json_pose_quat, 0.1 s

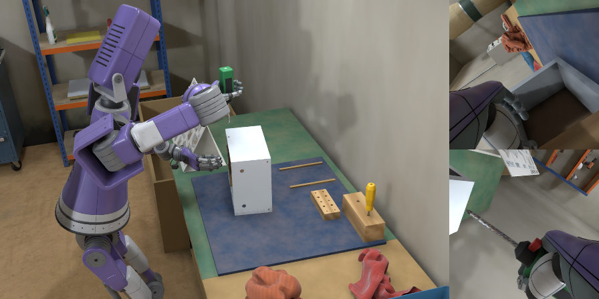R 485 147 1269, 100 5 -6, -6 100 -7, 0, tips 17 46 119, 21 59 121, 5 48 123, -12 56 120. L 378 129 1006, 100 -2 -3, 2 100 0, 36, tips 15 -24 124, 21 -74 125, 4 -76 125, -12 -78 122. Base. Camera 134 -1541 1999, 14 86 -49, 98 -20 -6
{"right": {"position": [0.485, 0.147, 1.269], "rotation": [0.686, -0.044, 0.726, -0.004], "gripper": 0.000, "thumb": [0.017, 0.046, 0.119], "index": [0.021, 0.059, 0.121], "middle": [0.005, 0.048, 0.123], "ring": [-0.012, 0.056, 0.120]}, "left": {"position": [0.378, 0.129, 1.006], "rotation": [0.695, 0.006, 0.719, -0.008], "gripper": 0.036, "thumb": [0.015, -0.024, 0.124], "index": [0.021, -0.074, 0.125], "middle": [0.004, -0.076, 0.125], "ring": [-0.012, -0.078, 0.122]}, "base": [0.000, 0.000, 0.000]}

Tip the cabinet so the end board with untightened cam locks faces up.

{"right": {"position": [0.492, 0.108, 1.298], "rotation": [0.686, -0.035, 0.727, -0.013], "thumb": [0.019, 0.081, 0.096], "index": [0.020, 0.053, 0.119], "middle": [0.005, 0.035, 0.116], "ring": [-0.012, 0.059, 0.121]}, "left": {"position": [0.365, 0.084, 0.996], "rotation": [0.717, 0.014, 0.696, -0.020], "gripper": 0.046, "thumb": [0.015, -0.016, 0.124], "index": [0.021, -0.078, 0.125], "middle": [0.004, -0.077, 0.126]}}
